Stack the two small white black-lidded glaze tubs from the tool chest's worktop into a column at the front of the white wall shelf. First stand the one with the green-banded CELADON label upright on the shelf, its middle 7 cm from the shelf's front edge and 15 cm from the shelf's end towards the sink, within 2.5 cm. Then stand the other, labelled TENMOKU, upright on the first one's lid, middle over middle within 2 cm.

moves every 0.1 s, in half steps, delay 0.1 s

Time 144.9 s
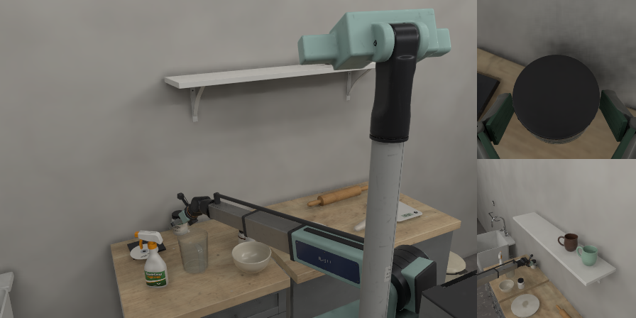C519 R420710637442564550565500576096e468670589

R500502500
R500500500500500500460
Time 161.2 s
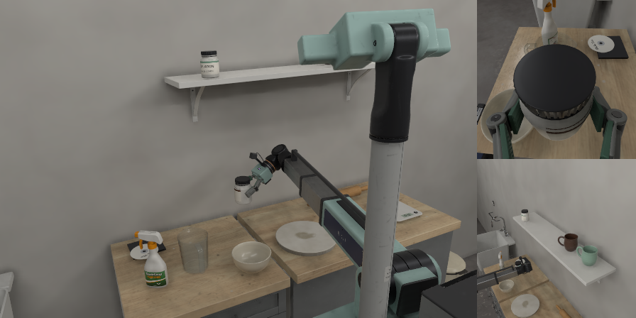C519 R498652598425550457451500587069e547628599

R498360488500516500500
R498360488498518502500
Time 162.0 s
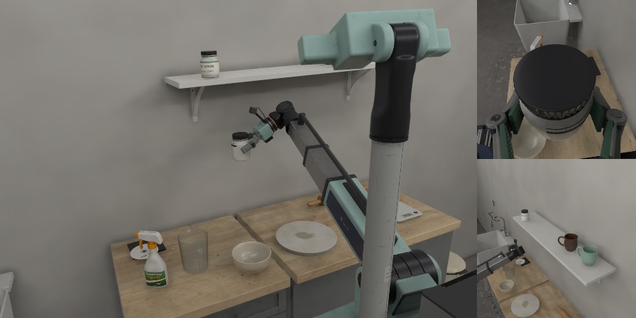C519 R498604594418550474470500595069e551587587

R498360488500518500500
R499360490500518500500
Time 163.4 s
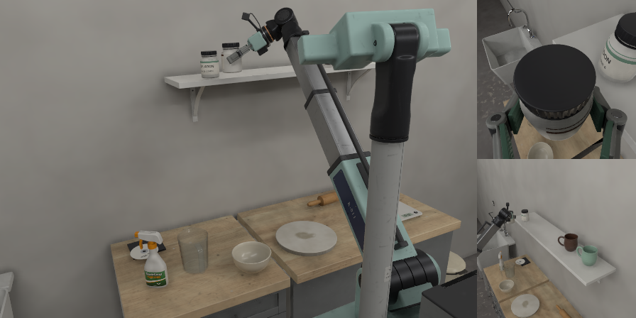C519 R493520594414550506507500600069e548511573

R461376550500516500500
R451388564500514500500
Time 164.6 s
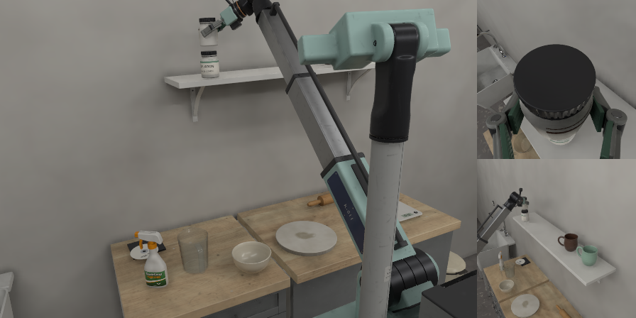C519 R471501625416550522526500597069e526488594

R502520500
R502516498
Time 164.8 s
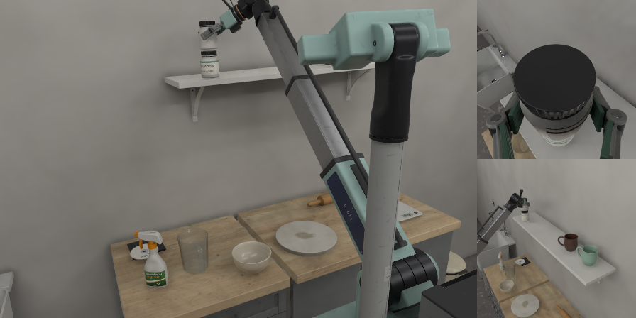C519 R471503625416550523526500596069e526491595

hold
hold
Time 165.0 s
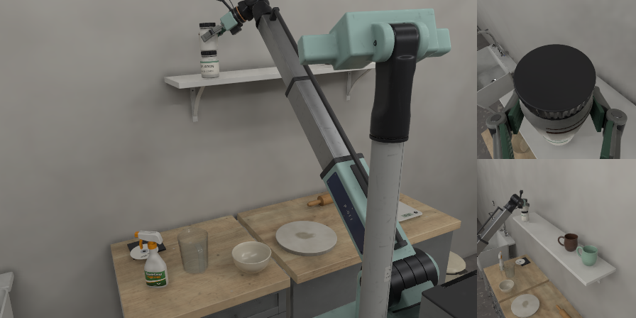C519 R471505625416550523526500596069e526493595

hold
R500502500500500500527
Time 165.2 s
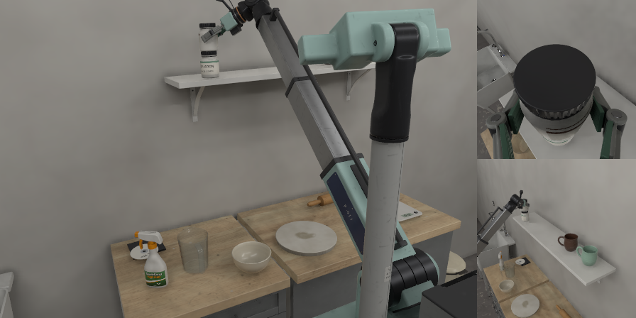C519 R471505625416550523526500596069e526493595

hold
hold
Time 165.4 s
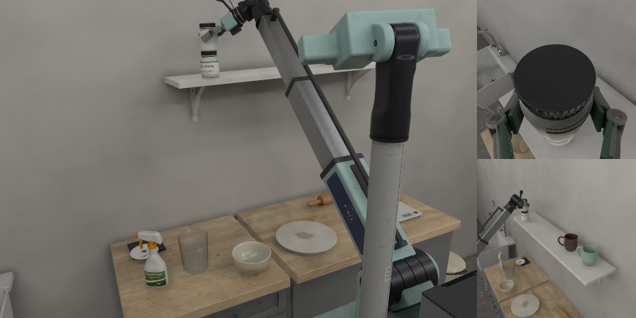C519 R471505625416550523526500596069e526493595

hold
hold
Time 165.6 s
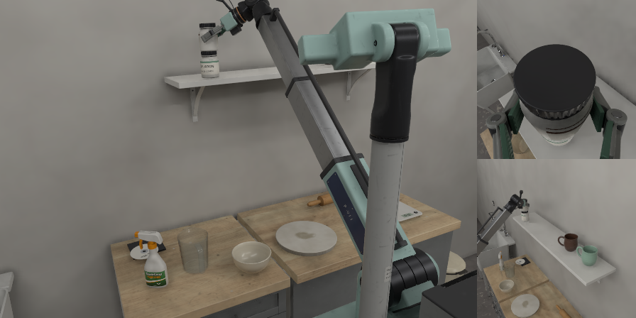C519 R471505625416550523526500596069e526493595

hold
hold
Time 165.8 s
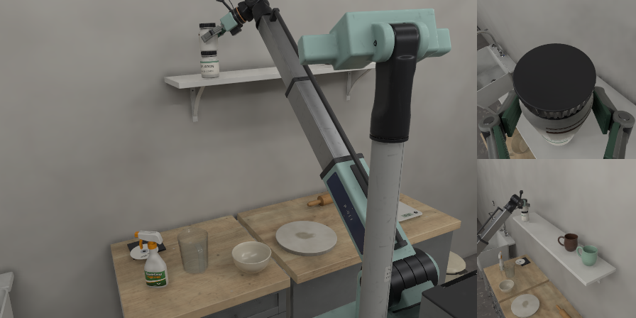C519 R471505625416550523526500596088e526493595

hold
R508500497
R525500492
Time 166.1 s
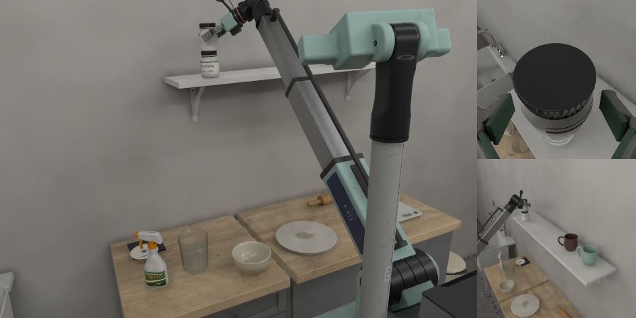C519 R471505625416550523526500596096e526493595

R550500482
R577500472
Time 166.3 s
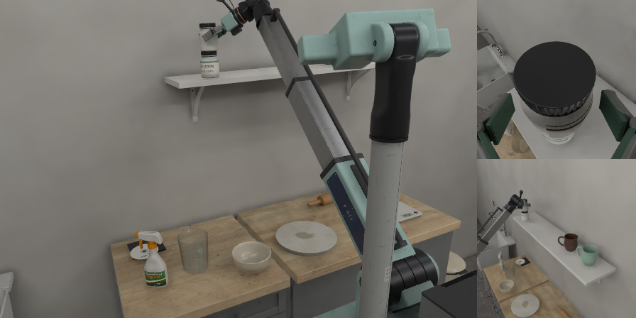C519 R472505625416550523526500596096e527493594

R595500461
R606500450
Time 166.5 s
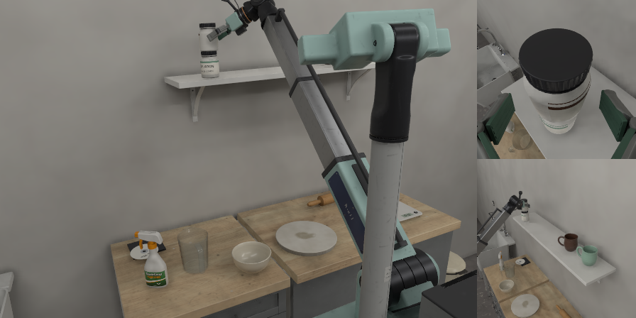C519 R478505623416550523526500596096e532494592

R603500442
R594502437
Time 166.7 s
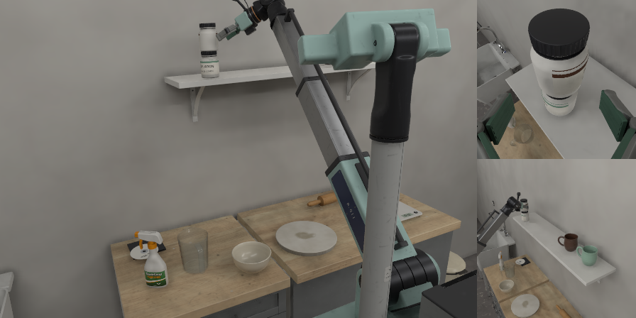C519 R487505619416550523526500596096e540494588

R576500442
R555500451
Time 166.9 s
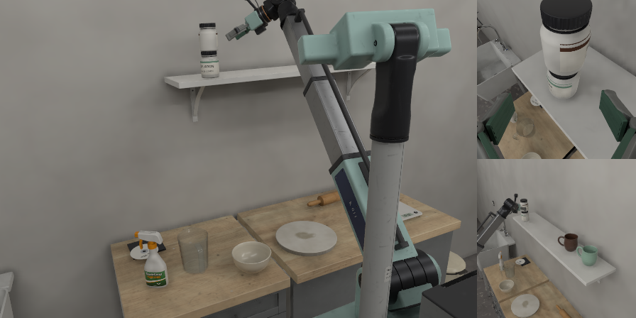C519 R495505614416550523526500596096e548495583

R534500469
hold
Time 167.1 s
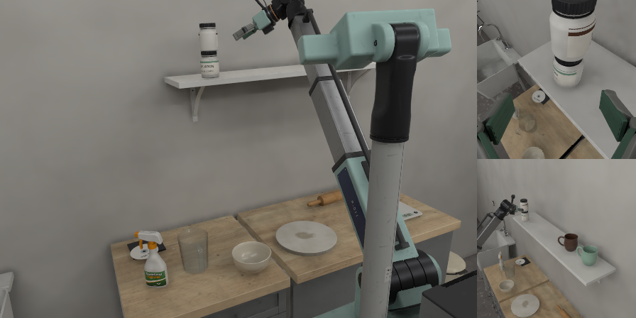C519 R501505609416550523527500596096e553495579

hold
hold
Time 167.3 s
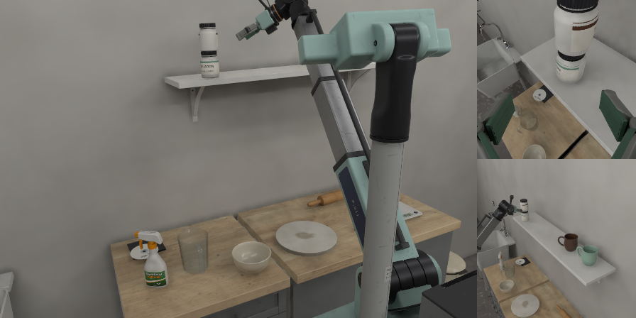C519 R503505607416550523526500596096e555495577

hold
hold
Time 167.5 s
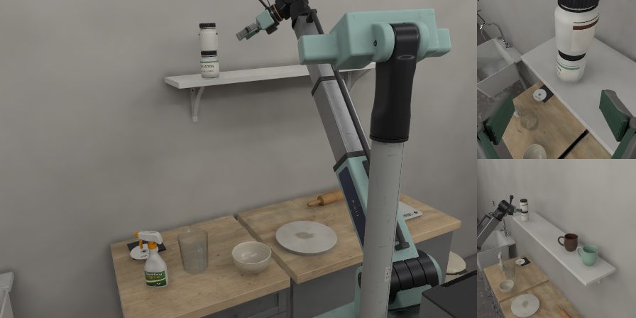C519 R503505607416550523526500596096e555495577

hold
hold
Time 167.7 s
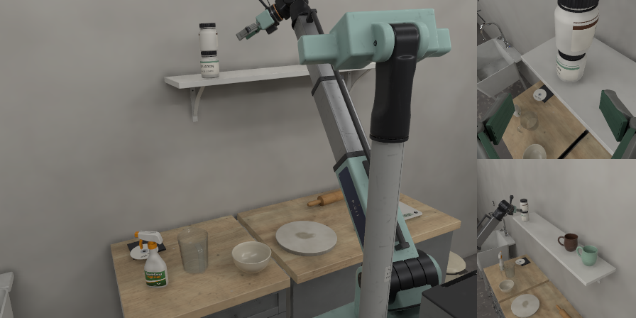C519 R503505607416550523526500596096e555495577

hold
hold
